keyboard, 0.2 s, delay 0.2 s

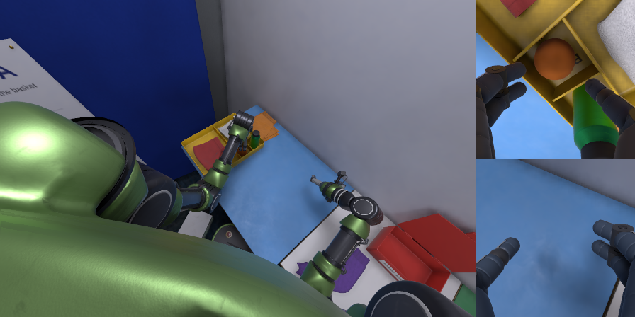R 395 681 271, 26 73 64, 93 -2 -36, 77, tips 0 -48 145, 12 47 147, -12 47 147. L 30 736 518, -1 99 -10, 13 10 99, 62, tips 0 40 145, 12 -39 147, -12 -39 147. Base. Camera 834, 0 87 50, 100 0 0

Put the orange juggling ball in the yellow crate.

L> d8 r12 s20 i1 q1 x1
